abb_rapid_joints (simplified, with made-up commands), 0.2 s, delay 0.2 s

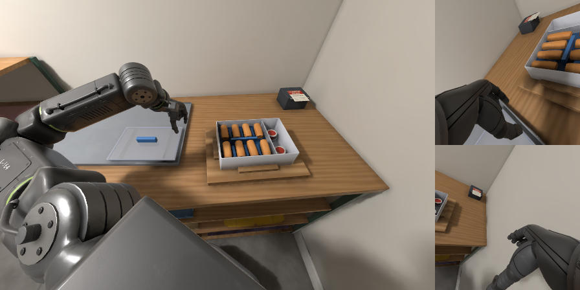R joints 15 132 18 108 -55 71 -154, 399 -316 389, 0 0 -100, 100 0 0, 81, tips 13 -10 103, 18 89 104, 3 90 105, -11 90 102, -24 88 86. L joints 120 101 -105 137 74 -80 50, 377 364 132, -6 -7 -100, -97 -21 7, 30, tips 13 -10 105, 13 -69 106, 5 -36 62, -8 -34 55, -18 -32 50. Torso joints 621. Base. Head 33 48. Camera 117 43 469, 56 36 -75, 54 -84 0
T_ROB_R: MoveAbsJ [14.6,131.8,17.9,107.6,-54.8,70.8,-153.5], v10, fine, tool0;
T_ROB_R: g_MoveTo 80.6;
T_ROB_R: Set_thumb [12.5,-10.4,103.3];
T_ROB_R: Set_index [17.7,89.0,104.3];
T_ROB_R: Set_middle [3.3,89.6,105.3];
T_ROB_R: Set_ring [-10.5,89.9,102.2];
T_ROB_R: Set_little [-23.7,87.8,85.8];
T_ROB_L: MoveAbsJ [119.9,100.7,-104.6,136.8,74.2,-80.4,50.5], v10, fine, tool0;
T_ROB_L: g_MoveTo 30.2;
T_ROB_L: Set_thumb [13.1,-9.7,104.6];
T_ROB_L: Set_index [12.7,-68.6,105.7];
T_ROB_L: Set_middle [5.3,-36.4,62.1];
T_ROB_L: Set_ring [-8.0,-34.0,55.5];
T_ROB_L: Set_little [-17.9,-32.3,50.1];
Set_torso [621.4];
Set_base [0.0,0.0,0.0];
Set_head [32.8,48.4];

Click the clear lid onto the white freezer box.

T_ROB_R: MoveAbsJ [14.5,132.0,18.1,107.2,-54.6,71.0,-153.7], v10, fine, tool0;
T_ROB_L: MoveAbsJ [101.3,117.9,-87.5,131.0,78.9,-71.3,37.8], v400, fine, tool0;
T_ROB_L: g_MoveTo 30.8;
T_ROB_L: Set_thumb [13.0,-9.3,104.9];
T_ROB_L: Set_index [12.7,-68.8,105.7];
T_ROB_L: Set_middle [5.3,-36.4,61.4];
T_ROB_L: Set_ring [-8.0,-33.7,55.4];
T_ROB_L: Set_little [-17.7,-32.3,50.3];
Set_torso [619.2];
Set_base [0.1,0.0,0.0];
